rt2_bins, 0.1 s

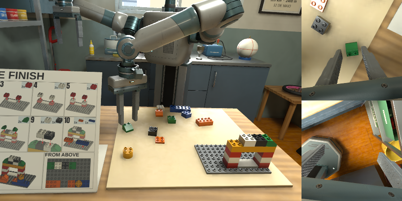R 484 -360 271, 0 0 -100, 0 -100 0, 128. L 672 107 56, 0 0 -100, 88 -47 -1, 47. Base. Camera 1198 438 399, -83 -39 -39, -44 90 5

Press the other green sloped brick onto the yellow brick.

0 128 128 128 128 128 128 0 128 128 124 128 128 128 162 128 128 128
